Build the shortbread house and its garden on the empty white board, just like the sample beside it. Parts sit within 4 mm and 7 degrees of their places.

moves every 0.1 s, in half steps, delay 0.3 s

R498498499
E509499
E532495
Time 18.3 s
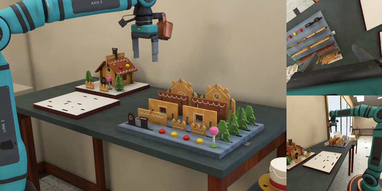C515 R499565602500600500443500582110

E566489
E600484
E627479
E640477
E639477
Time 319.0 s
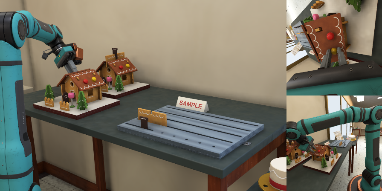C515 R418593672548577459442563551020

hold
hold
hold
hold
R500498497500500500512
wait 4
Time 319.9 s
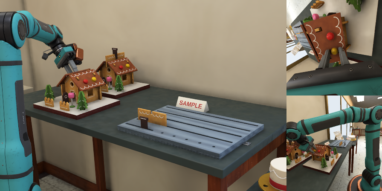C515 R419593672548577459442563551033

hold
R491486502
R485472507
R484456509
R490448501
R506442482504504499500
R522440462510510499494
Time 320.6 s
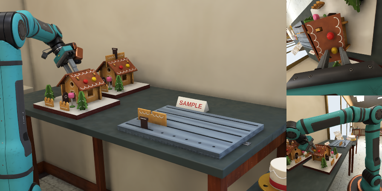C515 R417592672548577459442563551032

R545442439516516500500
R560448421520522498500
R570458412523526497500
R574468408525530499500
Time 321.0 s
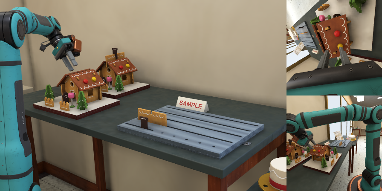C515 R418582671548578460443562554026

R573478410527532498500
R570484413527532499500
R567490416526534499500
R565494419525534500500
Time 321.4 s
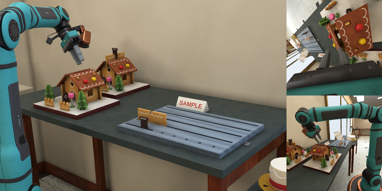C515 R430574656542583464454554570026

R564498421524534500500
R563500423523534500500
R560504427525536501500
R559504428524536502500
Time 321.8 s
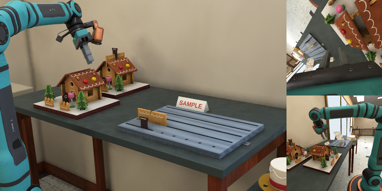C515 R443573641535589470471541586026

R560508428522538504500
R560510427520538504500
R561514428520538505500
R560516428518538504500
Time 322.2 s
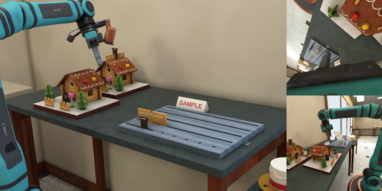C515 R454573627527593477491526596026

R560518428518538505500
R562520426517538506500
R564522425516538507500
R565528422514538507500
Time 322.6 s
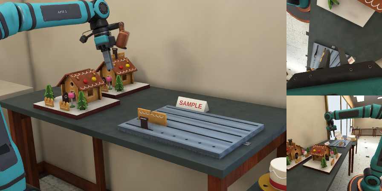C515 R466576614519597484514514598026

R569534420513538508500
R570538415514538508500
R573544414513536509500
R572548415511534508500
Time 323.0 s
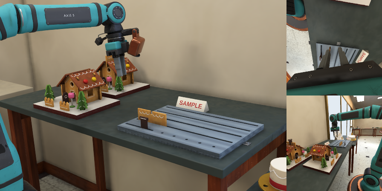C515 R479581599510599492540504591026

R568554420507528507500
R563556426505522507500
R550556438502514503500
R540554454
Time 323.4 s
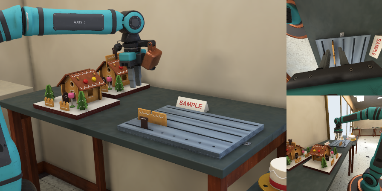C515 R493590583503600499560500580026

R522544473
R511534488
R502520496
hold
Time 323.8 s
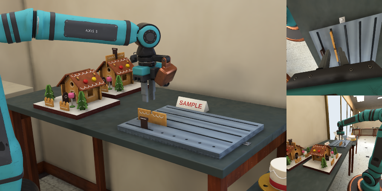C515 R501599573500600501567499574026

hold
hold
hold
hold
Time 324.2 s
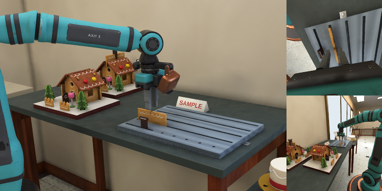C515 R503604572500600500567499575026

R497498503
hold
R497498503
hold
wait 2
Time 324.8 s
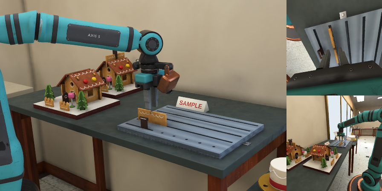C515 R502604572501600500566500575026

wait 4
R497498500500500500474
hold
hold
hold
R499498499500500500526
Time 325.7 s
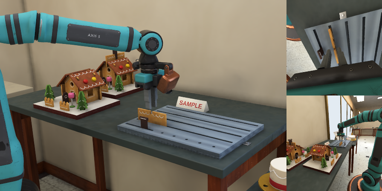C515 R502604572500600500566500575000

hold
hold
hold
hold
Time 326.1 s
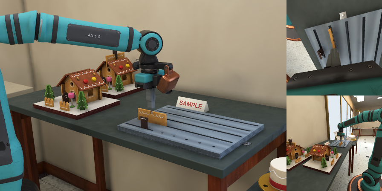C515 R502604572500600500566500575008

hold
R497508500
R497518500
R497530500
R500534500
R500532500
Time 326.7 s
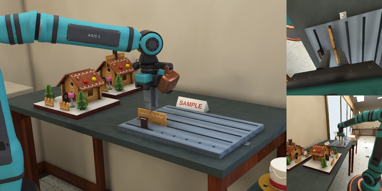C515 R502604572500600500566500575026

R497524500
hold
R497502500500500500500
hold
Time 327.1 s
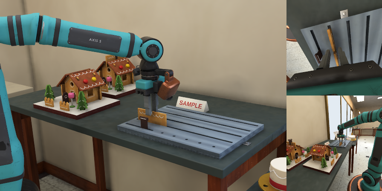C515 R503611572500600500566500575026

R500498500500500500482
hold
hold
hold
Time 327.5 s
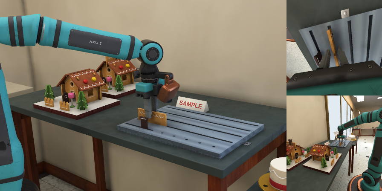C515 R502612572500600500566500575026

hold
hold
R497484500
R497470500
R493456504
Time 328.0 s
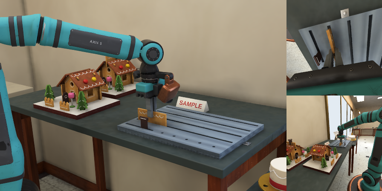C515 R502612572500600500566500575007

R485450513
R470444529500492500500
R455438548500482500500
R440438565500470500500
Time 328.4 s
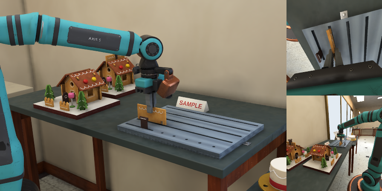C515 R502606573500600500567500575007

R431438577500464500500
R427442580501458502500
R428450577501456502500
R432456572501454502500
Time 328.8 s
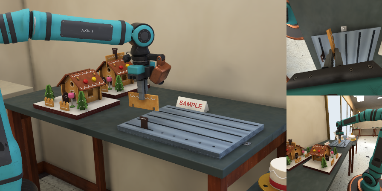C515 R494596582501600500557500582007

R435460569501454502500
R438462568501454502500
R440466566502456501500
R440466564502456500500
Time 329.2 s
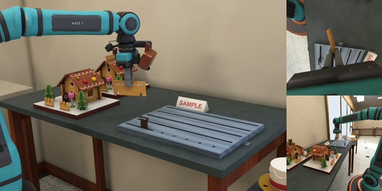C515 R481588596500600499532500595007

R440468563502454500500
R441470565500454500500
R442472564500454502500
R441472564502454502500
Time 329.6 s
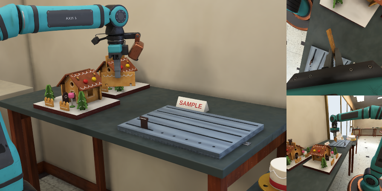C515 R470581608500600500504500600007

R440472564502454502500
R438472566502456500500
R437472569502456501500
R434474573502454501500
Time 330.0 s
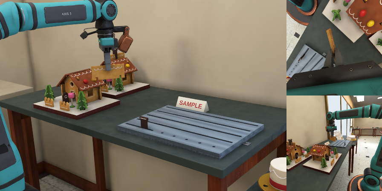C515 R460576620500600500475501597007

R429476577502454501500
R424476584500454500500
R419478588500456500500
R419482589500462503500
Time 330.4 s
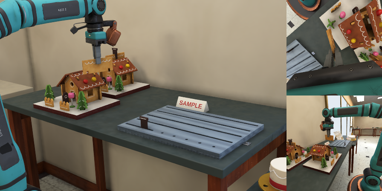C515 R448572633500600500448500586007

R424490583500470503500
R436502569501482501500
R450514552
R471524531
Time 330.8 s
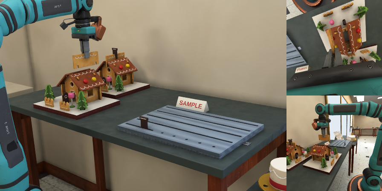C515 R434568649500600500428501569007

R486526515
R497518503
hold
hold
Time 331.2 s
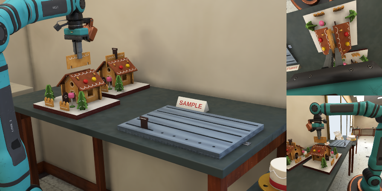C515 R426571658501600500424501565007

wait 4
R500498494
hold
hold
hold
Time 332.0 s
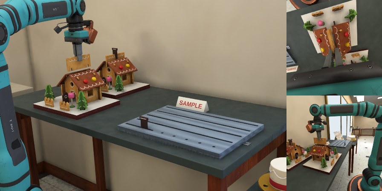C515 R426573658500600500424500565007

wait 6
R500500497
R500506497
R500510497
R500510497
R499510496
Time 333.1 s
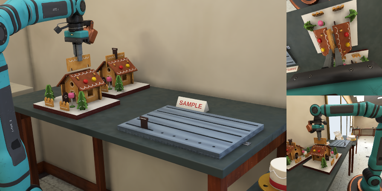C515 R426573658500600500424500565007

R499510496
R497510497
R499510498
R499510498
